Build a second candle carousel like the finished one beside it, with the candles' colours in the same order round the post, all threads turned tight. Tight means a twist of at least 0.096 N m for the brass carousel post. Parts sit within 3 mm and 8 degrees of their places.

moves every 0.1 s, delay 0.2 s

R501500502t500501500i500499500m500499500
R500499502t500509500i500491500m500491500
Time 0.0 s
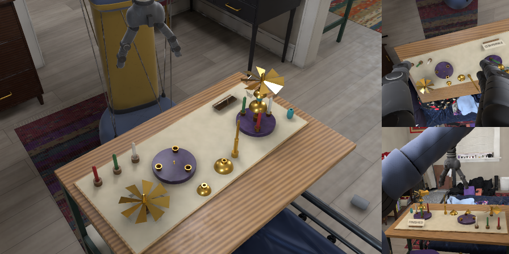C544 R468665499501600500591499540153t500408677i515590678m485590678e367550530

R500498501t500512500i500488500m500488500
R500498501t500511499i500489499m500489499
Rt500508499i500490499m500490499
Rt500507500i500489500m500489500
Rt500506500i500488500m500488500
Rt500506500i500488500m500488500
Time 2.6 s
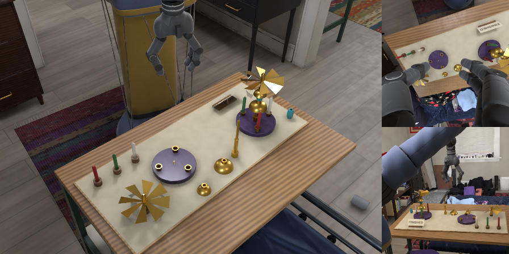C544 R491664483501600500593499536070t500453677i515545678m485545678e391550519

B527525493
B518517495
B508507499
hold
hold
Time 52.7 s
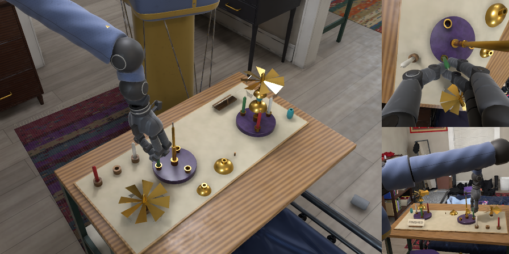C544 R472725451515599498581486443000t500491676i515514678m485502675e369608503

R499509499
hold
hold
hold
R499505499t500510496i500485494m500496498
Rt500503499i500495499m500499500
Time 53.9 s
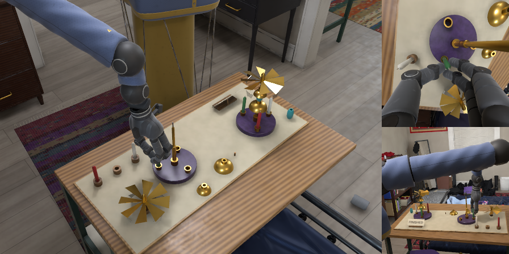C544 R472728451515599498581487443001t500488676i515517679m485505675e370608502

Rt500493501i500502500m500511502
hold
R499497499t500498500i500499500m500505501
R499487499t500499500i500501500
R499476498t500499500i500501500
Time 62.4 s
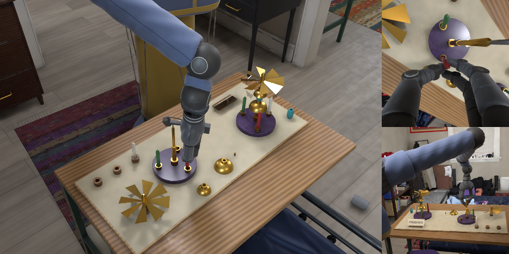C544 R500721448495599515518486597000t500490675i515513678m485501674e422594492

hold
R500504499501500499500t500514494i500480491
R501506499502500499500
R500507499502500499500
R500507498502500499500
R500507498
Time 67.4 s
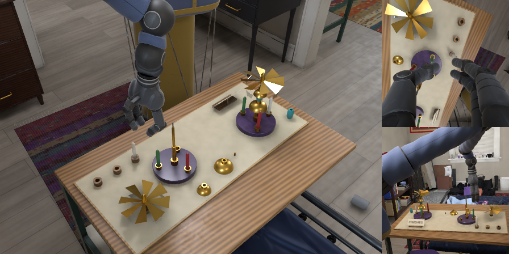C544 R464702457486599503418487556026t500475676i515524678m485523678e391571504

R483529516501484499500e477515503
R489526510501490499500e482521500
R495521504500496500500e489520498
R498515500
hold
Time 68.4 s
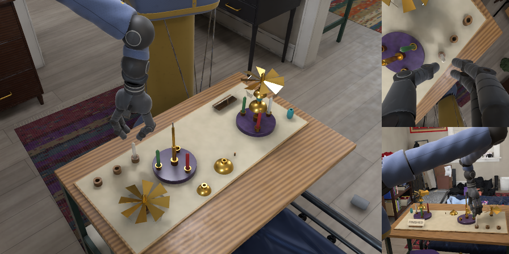C544 R454718467487599497403488523026t500475676i515524678m485523678e375585504

R502511498
R503520498501500499500t500504500i500495500m500496500
R502526498t500503499i500498499m500497499
R500528499t500509497i500493498m500492498
R499523499t500502500i500499500m500498500
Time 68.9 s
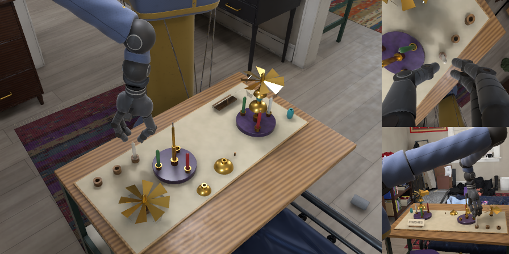C544 R454722467488599498403489523025t500476676i515523678m485523678e377587503

R499516499t500507498i500494499m500494499e499512498
R500508499t500498502i500500501m500502501
Rt500503499i500497499m500497499
Rt500496502i500502501m500503501
Rt500502501i500497501m500497501
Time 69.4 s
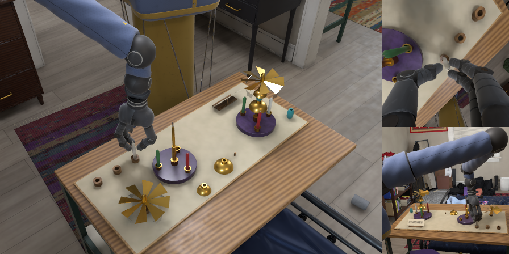C544 R454732467488599498403489523011t500483675i515517677m485516677e377595501

Ri500498501
Rt500504500i500496500m500496500
Rt500504500i500495500m500495500
Rt500504500m500495500
Rt500499500i500501500m500495500
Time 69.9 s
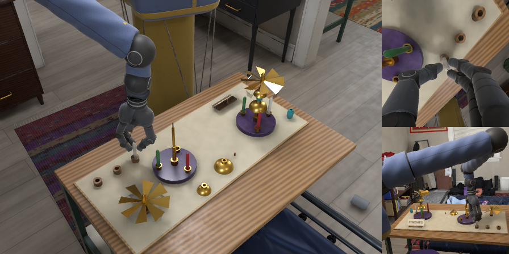C544 R455732467488599498403489523009t500484676i515515678m485514678e377595501

Rt500501500i500499500m500498500
Rt500508497i500493498m500495498
Rt500515493i500487495m500491495
Rt500519491i500484493m500487494
Rt500516492m500491495
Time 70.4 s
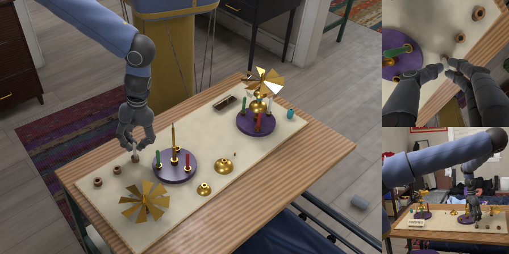C544 R455732467488599498403489523003t500486676i515514678m485509678e377595501

Ri500483493
Rt500512495i500485494m500497499
Rt500506498i500489496m500501501
Rt500505498i500490496m500502501
R500500499
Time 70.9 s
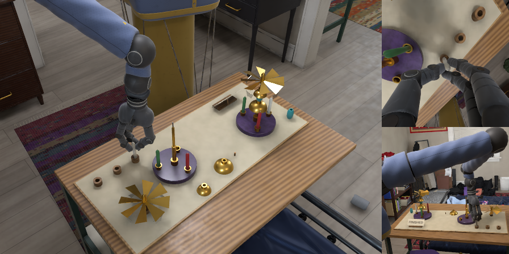C544 R455732467488599498403489523000t500490675i515513678m485502674e377595501

R499491499
R501481499500499500500
R507472500500495500500
R516469501500490501500
R526472503500485502500e521473499
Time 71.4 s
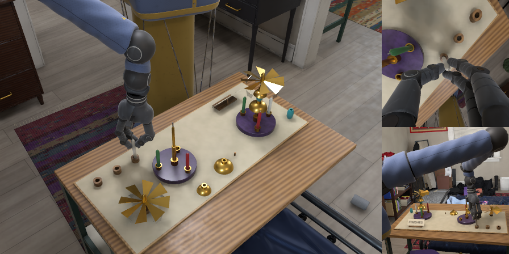C544 R455727467488599498403489523000t500489676i515513678m485504675e376592502

R535479506500481501500t500507497e530474497
R540486507500479501500t500506497e534480495
R541493507500479501500
R541501507499480501500t500506498
R538508507499482501500
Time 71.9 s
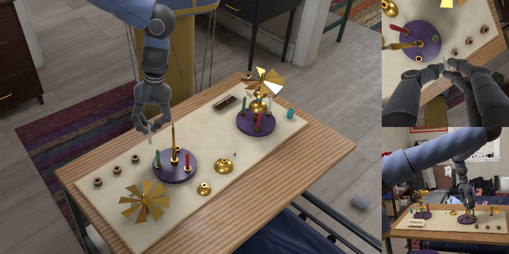C544 R470713470488599493401487494000t500489676i515513678m485504675e387581501

R529515506500487500500
R518520504500491500500
R507521501t500507497e513505496
R502518499500499499500t500506497e507503498
R500511499
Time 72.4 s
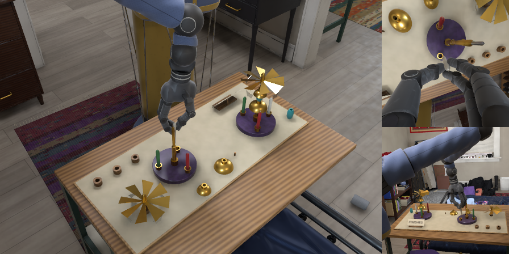C544 R488717474488599489407485466000t500488676i515513678m485504675e404582497

R499505499
hold
hold
hold
R500504499501500499500
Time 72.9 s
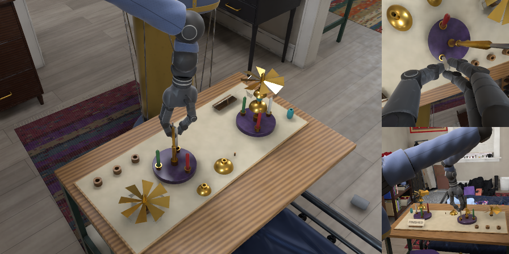C544 R489721474489599488408485465000t500488676i515513678m485504675e405584496

R500507499
R500508499501500499500
R500507499
R500507499
R499507499
R499508499
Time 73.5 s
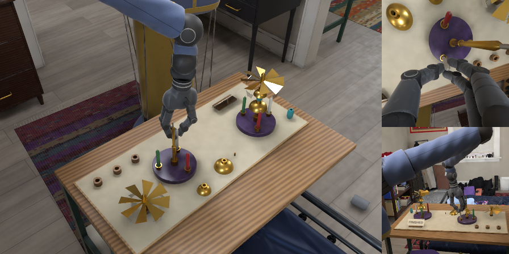C544 R489723474490599490407487465000t500488676i515513678m485504675e404586496

R499508499
R499509499i500489496
R499509499t500508497i500488495m500498499
R500509499t500510496i500486494m500497498
R500508499t500512495i500485494m500495498
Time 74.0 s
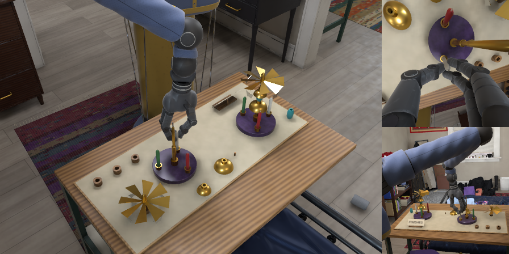C544 R489726474490599489407487465000t500489676i515513678m485504675e405588495

Rt500513494i500483493m500495498
R499502499t500514493i500482492m500494497
hold
hold
Rt500514494
hold
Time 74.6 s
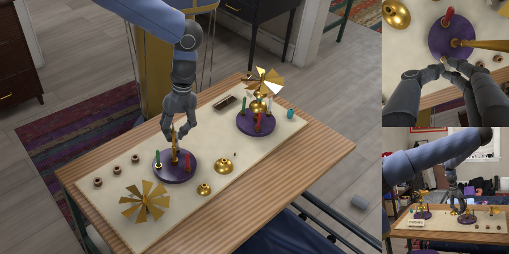C544 R489728474490599489407487465000t500490675i515513678m485501674e405589495

hold
Rt500508497i500489496m500497499
Rt500501500i500499500m500499500
R499504499t500499500i500501500m500501500
Rt500497500i500502500m500503500
Rt500496500i500503500m500504500
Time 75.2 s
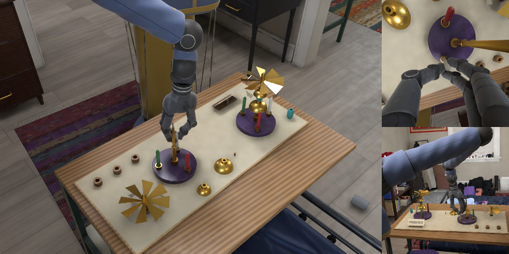C544 R489727474490599489407487465000t500489676i515514679m485502675e405589495

Rt500492500i500507500m500511501
R500502498t500490500i500508499m500514502
Rt500493501i500504500m500513503
Rt500498501i500499500
R500495499t500497501i500501500m500507502
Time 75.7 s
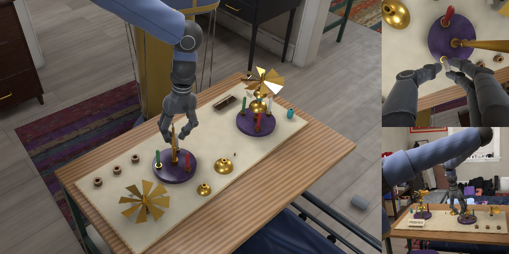C544 R489728474490599489407487465016t500479676i515522678m485514676e405589495

R500485499
R499476499
R499473499
R507475500
R517482502
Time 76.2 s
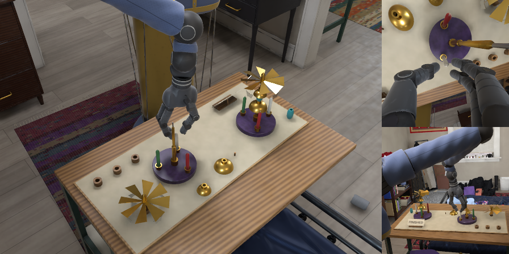C544 R489720474490599489407487464025t500476677i515523678m485522678e403585496

R531493500501500500500e531491498
R543502496e543496496
R548511489502499499500e546506494
R546517483503499498500e543512494
R541522478503499497500e539515495
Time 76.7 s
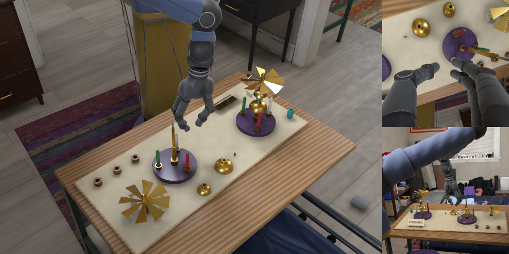C544 R505713474491599490407488464025t500475677i515523678m485522678e414581496

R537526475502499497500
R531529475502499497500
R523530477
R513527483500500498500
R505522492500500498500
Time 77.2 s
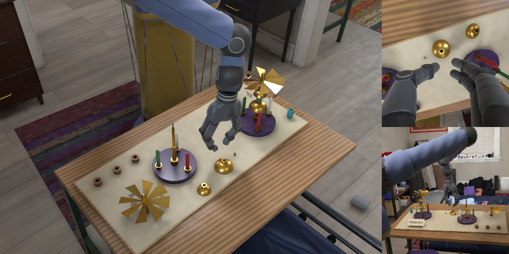C544 R526726462494600496408493462025t500475677i515523678m485522678e435592493

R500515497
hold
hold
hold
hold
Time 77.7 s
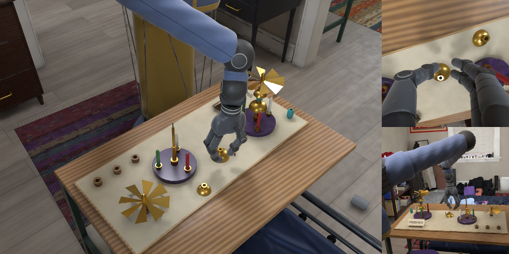C544 R528733460496600496408495462025t500475677i515523678m485522678e440599492

R498495503
R497489510
R495487521500498500500
R494492530501497500500
R494502529501498500500
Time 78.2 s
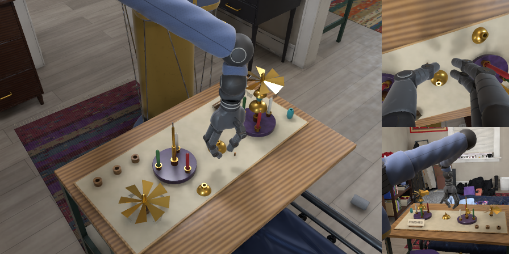C544 R528729463496600496408495462025t500475677i515523678m485522678e438597492

R494510522
R496514512501499500500
R499514503
R500510500
R500505499500500500500
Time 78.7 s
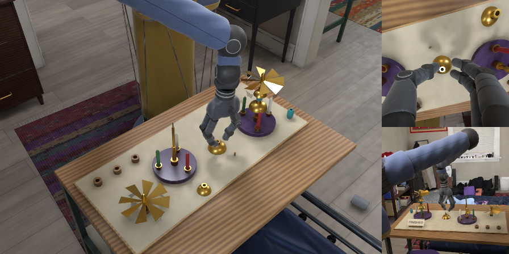C544 R525731475496600496409495459025t500475677i515523678m485522678e433596492

R499502499
hold
hold
hold
R499496504e503490502
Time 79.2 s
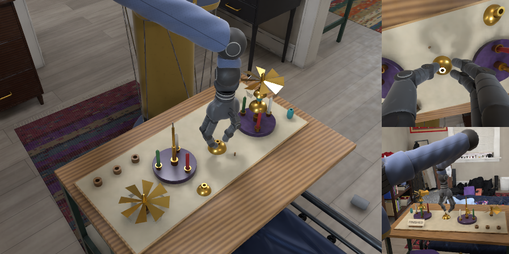C544 R525733475496600496409495459025t500475677i515523678m485522678e433597491

R498491510500501500500e502485503
R496494515500503500500e500490502
R496502515501503500500e498499500
R497508509501502500500e501504499
R499511502e506502500
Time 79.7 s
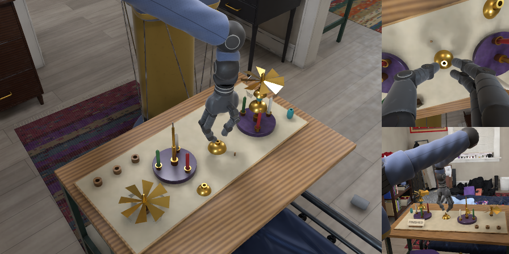C544 R524730480496600496408495461025t500475677i515523678m485522678e432594492

R500509499e505501500
Re503500500
hold
hold
hold
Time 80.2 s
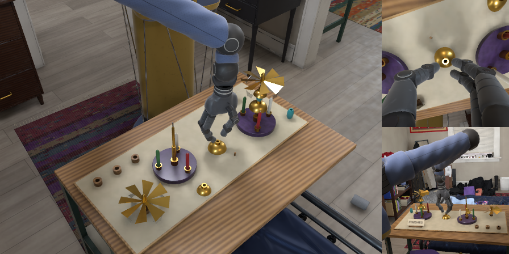C544 R524733482496600497408495462025t500475677i515523678m485522678e432596492

hold
R499510498t500502499i500499500m500499500
R499517498t500505498i500497499m500497499
R499518499t500502500i500499500m500499500
R500514499t500503499i500498499m500497499
Rt500505499i500496499m500496499
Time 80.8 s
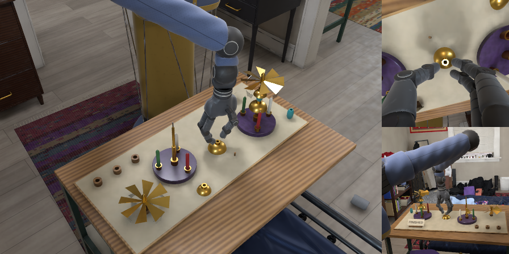C544 R524736482496600497408495462022t500477676i515522678m485522678e432599491

R499504499t500500501i500500501m500499500
Rt500502500i500499500m500499500
Rt500502501i500497501m500497501
Rt500504501
Rt500499501i500496501m500496501
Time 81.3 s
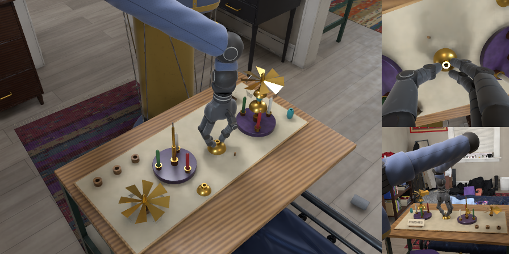C544 R524739482496600497408495462017t500480676i515520677m485519677e433601491

Ri500495500m500495500
R500503499500500500500i500494499m500495500
Rt500500499i500494499m500494499
Ri500494500m500495500
Rt500503499i500499500m500499500
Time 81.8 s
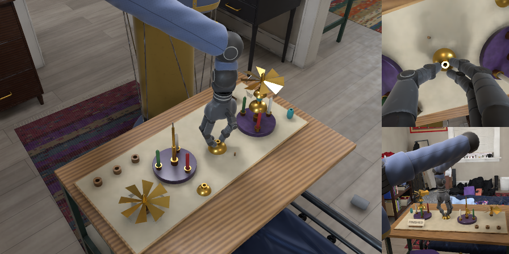C544 R524739482496600496408495462013t500479677i515516678m485512678e433601491

Rt500507498i500497498m500499499
Rt500510497i500495497m500497498
Rt500510496i500493497m500496498
hold
hold
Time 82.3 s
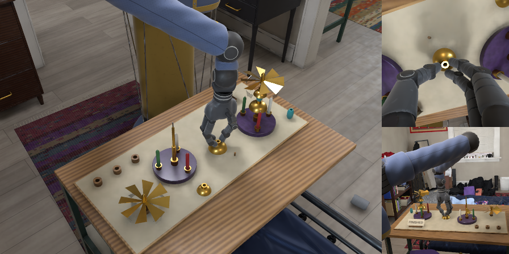C544 R524739482496600496408495462010t500480677i515516678m485508677e433601491

R498493498
R498481497500501500500
R496468495500504500500t500505499i500494498m500501500
R492458493500507500500e490469506
R488455489500510500500i500493498e487467507
